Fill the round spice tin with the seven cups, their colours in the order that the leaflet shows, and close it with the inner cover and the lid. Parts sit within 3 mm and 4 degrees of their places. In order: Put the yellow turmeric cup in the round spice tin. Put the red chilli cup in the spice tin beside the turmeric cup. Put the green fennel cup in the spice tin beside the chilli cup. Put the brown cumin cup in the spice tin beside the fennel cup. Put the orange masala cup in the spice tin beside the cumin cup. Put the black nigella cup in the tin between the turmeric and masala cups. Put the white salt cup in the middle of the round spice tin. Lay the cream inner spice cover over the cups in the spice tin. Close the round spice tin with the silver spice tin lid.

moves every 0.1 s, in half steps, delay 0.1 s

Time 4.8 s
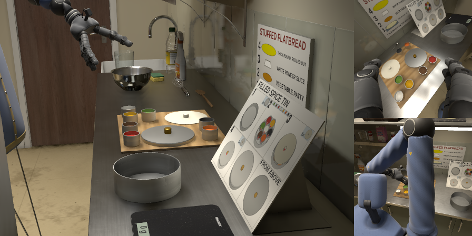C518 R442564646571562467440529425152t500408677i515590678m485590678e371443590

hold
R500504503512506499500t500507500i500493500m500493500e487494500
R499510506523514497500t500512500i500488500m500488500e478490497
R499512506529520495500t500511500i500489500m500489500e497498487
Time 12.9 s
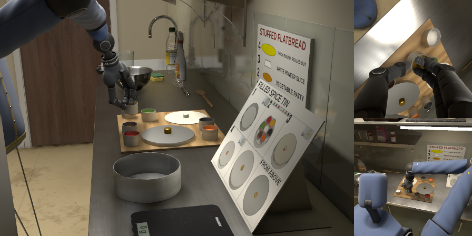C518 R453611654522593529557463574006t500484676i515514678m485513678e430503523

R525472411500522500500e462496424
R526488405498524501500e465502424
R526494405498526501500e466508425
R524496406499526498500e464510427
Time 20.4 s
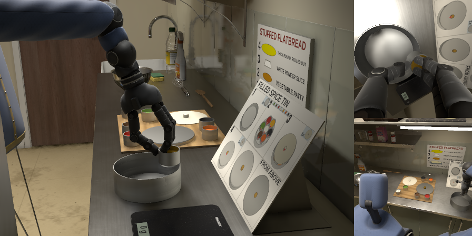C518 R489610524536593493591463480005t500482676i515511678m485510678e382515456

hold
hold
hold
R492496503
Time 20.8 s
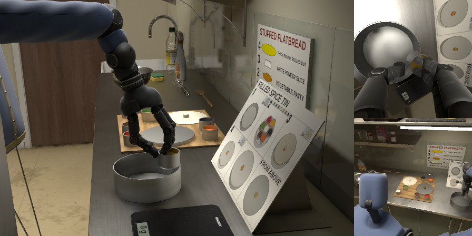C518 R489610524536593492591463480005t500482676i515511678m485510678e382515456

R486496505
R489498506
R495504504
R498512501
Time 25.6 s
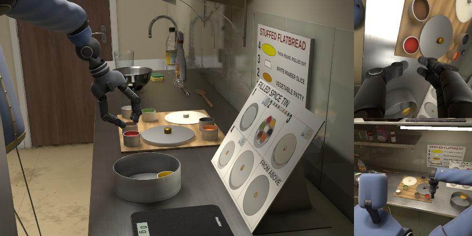C518 R458613600536592514584461537021t500477676i515521678m485521678e408502487

R489538531500492507500
R496530508
hold
R497500502
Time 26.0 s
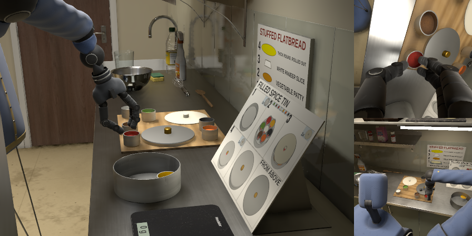C518 R457620603533593516584463540021t500477676i515521678m485521678e413505490

hold
hold
R495508504
R492518506
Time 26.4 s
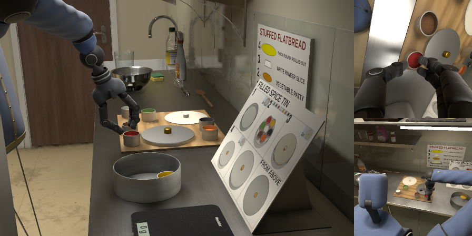C518 R456620604533593516584463540021t500477676i515521678m485521678e413506490

R494522505
R497520502
R498516501
R500510503
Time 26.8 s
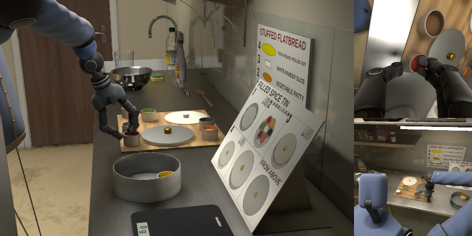C518 R456625604533593516584464540021t500477676i515521678m485521678e415509490

R500504503e500502500
hold
hold
R497498502
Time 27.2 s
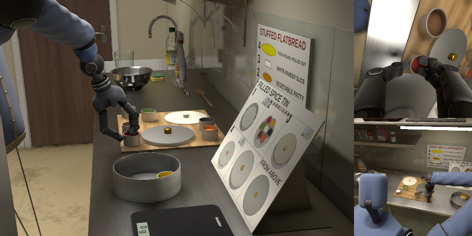C518 R456626604533593516584463540021t500477676i515521678m485521678e416508491

Rt500504500i500495500m500496500
Rt500505500i500494500m500495500
Rt500505500i500494500m500495500
Rt500505500i500494500m500495500
Rt500499500i500493499m500495500
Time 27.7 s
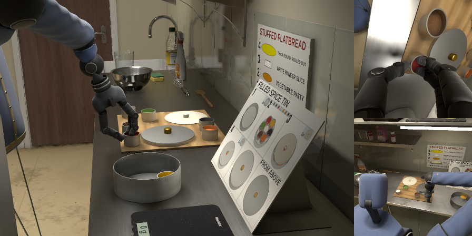C518 R456626604533593516584463540013t500481677i515517679m485517678e416508491

Rt500499500i500493499m500495500
Ri500493499m500495500
Ri500493499m500494500
Ri500493499m500494500
Rt500506498i500495498m500497498
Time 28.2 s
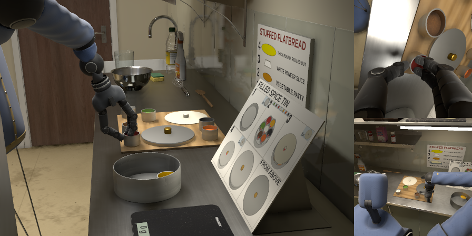C518 R456626604533593516584463540009t500480677i515512679m485511679e415508491

Rt500511496i500493496m500494496
Rt500514494i500491495m500492495
R498498501t500512495
R498486501i500490496m500492497
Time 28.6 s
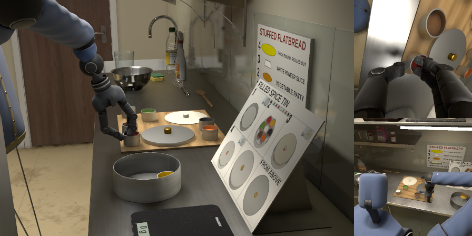C518 R456626604533593516584463540006t500482676i515511678m485510677e415508491

R498470501
R497448500
R501430494
R513426470500496500500e448476462
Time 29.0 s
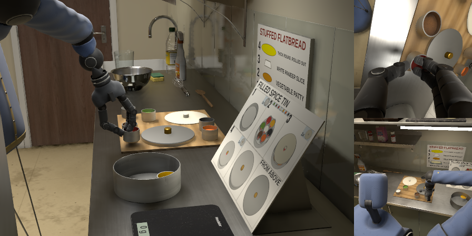C518 R456618603533593516584463540006t500482676i515511678m485510678e410503489

R523436445498494501500
R530456424500492500500
R536476415500492500500e441530422
R539490412500492500500e445534428
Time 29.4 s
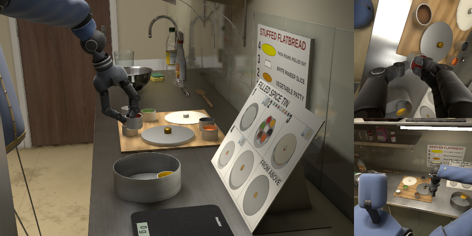C518 R462606590532593518582463544006t500482676i515511678m485510678e397505474

R537494414499490498500e450540435
R537496414499490498500e452540441
R536498412500492500500e452536446
R538496411499492498500e455532454
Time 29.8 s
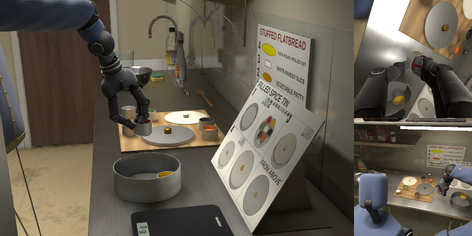C518 R471606569531593520578463550006t500482676i515511678m485510678e386512460

R538496411499492498500e458532459
R537496414499492498500e462530464
R537498414499492498500e467526470
R534502419497492500500
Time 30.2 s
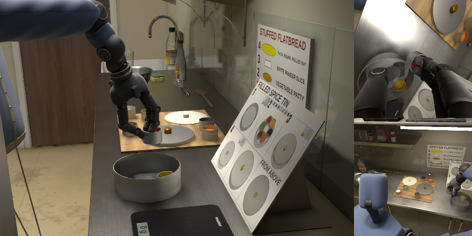C518 R480606549529593522575463555006t500482676i515511678m485510678e377518453

R529506430498492501500
R521514451
R512516473499498498500
R504508489
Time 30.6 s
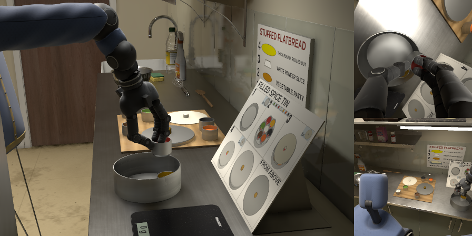C518 R486609535527593524572464559006t500482676i515511678m485510678e375522449

hold
R498496504
hold
hold
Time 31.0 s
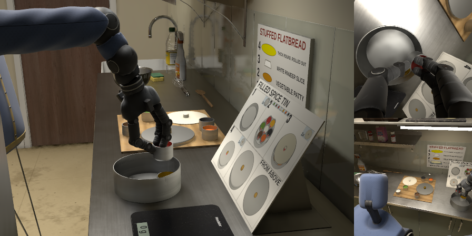C518 R486610534528593523572464560006t500482676i515511678m485510678e375523449

R500500503
R500504503
R498512504
R498518504e499510496
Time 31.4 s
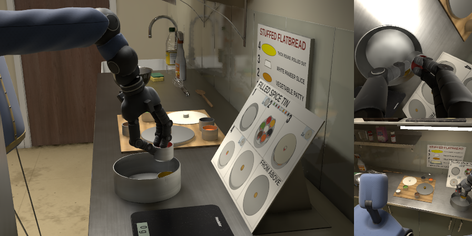C518 R486611534528593523572464560006t500482676i515511678m485510678e376523449

R498526501e501514494
R498532501e502518493
R497538502e504520495
R498536504e502520493
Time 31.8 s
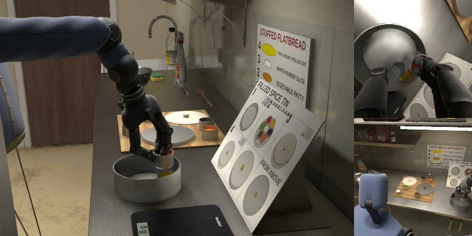C518 R486618534528593523572464560006t500482676i515511678m485510678e377526449

R498530504
R497524502
R498520501
R498512501
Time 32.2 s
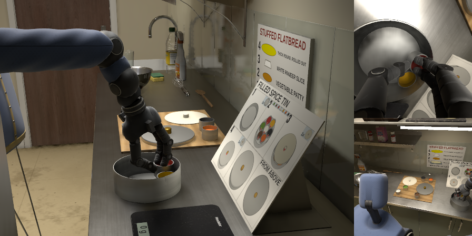C518 R486626534528593523572464560006t500482676i515511678m485510678e378529448

R497506502
R498502504
hold
hold
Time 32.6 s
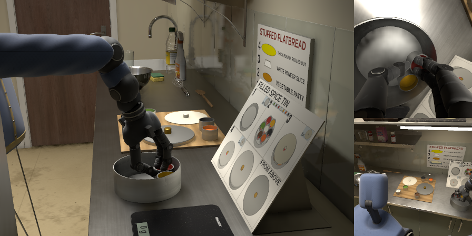C518 R486628534528593523572464560006t500482676i515511678m485510678e378530448

Rt500512495i500492497
hold
Rt500509497i500494498m500494498
Rt500503499i500498499m500498499
Rt500499500i500501500m500501500
Rt500498500i500502500m500502500
Rt500497500i500503500m500503500
Rt500496500i500504500m500504500
Rt500495500i500509500m500510500
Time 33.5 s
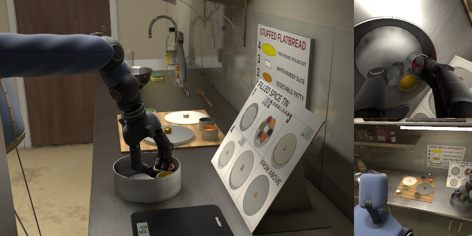C518 R486627534528593523572464560011t500479677i515514678m485513678e378530448

Rt500498500i500508500m500509500
Rt500501500i500505500m500505500
Ri500501500
R498494501
